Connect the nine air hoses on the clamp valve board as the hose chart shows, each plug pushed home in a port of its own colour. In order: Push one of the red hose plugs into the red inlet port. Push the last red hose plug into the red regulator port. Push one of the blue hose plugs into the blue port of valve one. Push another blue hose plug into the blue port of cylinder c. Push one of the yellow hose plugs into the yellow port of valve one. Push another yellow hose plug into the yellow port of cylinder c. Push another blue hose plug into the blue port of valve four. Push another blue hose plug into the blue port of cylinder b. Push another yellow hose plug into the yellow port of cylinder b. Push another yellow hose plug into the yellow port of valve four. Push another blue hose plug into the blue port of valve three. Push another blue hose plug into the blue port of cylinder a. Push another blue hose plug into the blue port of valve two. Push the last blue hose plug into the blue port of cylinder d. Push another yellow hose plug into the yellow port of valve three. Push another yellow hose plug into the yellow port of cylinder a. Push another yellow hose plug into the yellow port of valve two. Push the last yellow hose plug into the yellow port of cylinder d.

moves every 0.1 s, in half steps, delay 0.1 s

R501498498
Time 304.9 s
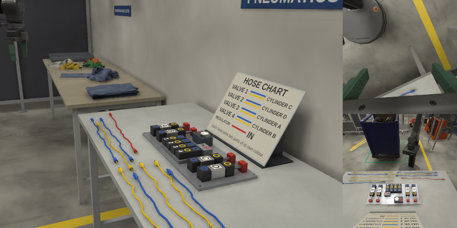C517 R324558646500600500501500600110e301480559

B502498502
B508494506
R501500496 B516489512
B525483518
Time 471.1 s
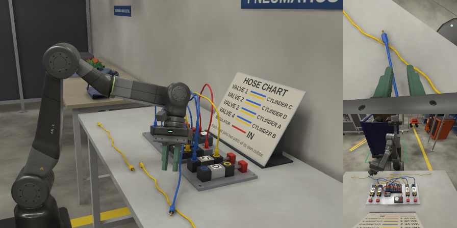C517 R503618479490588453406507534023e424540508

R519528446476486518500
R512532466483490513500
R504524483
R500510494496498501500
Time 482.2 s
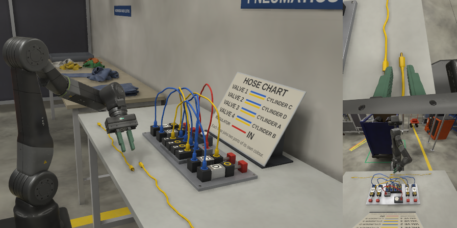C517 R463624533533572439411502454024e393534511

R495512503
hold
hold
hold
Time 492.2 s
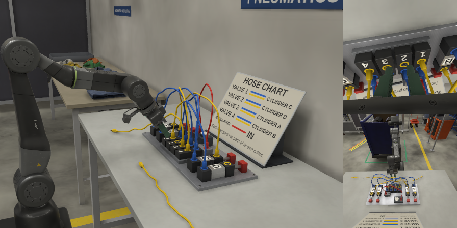C517 R494612553542585531464485592023e388534503

R427478545499518535500
R428480549501520535500
R429480553501520535500
R430480557501518535500
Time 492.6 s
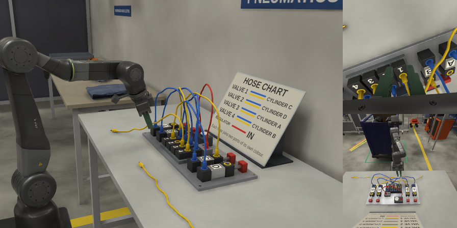C517 R478607564523594526483478596023e387534502

R435484560499518535500
R438486563499518535500
R440490567501518535500
R441494570501520535500
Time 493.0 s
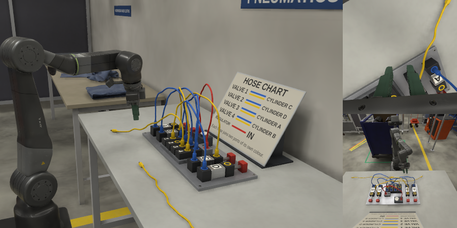C517 R465604577502597523502477597023e391534507

R446496573501520535500
R452502578501518537500
R456510579501518537500
R460520580501520535500
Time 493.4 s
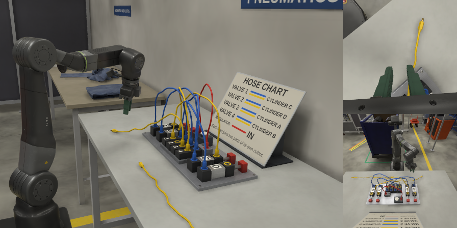C517 R454604593480595523523481596023e398535517

R466530577501520535500
R472544569501520535500
R478556559501520535500
R484564543502520534500
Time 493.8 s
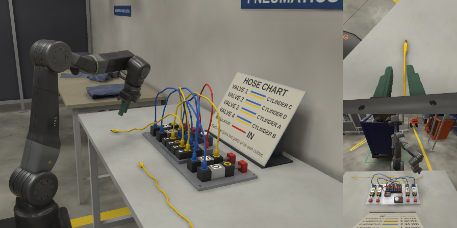C517 R447613609460588527541490591023e407538529

R492562527502518532500
R497552511501514527500
R497536505501510518500
R498518500
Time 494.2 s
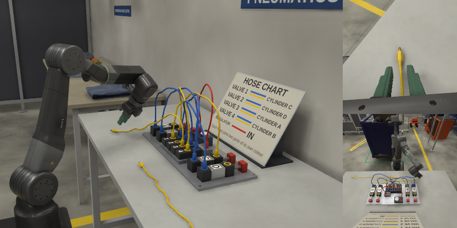C517 R446625613447578532552500586023e414542535

R500504498500502502500
hold
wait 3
R499498496
hold
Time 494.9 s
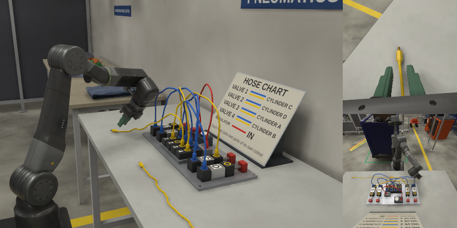C517 R446626613446578533552500585023e414542535

hold
hold
R473510515
R452524529502502500500
R453532526
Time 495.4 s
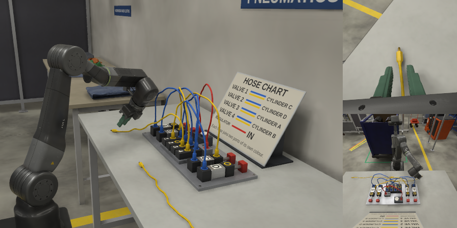C517 R442627615446578533552500585023e413542536

R471532516
R485528508
R496520501
R500510498
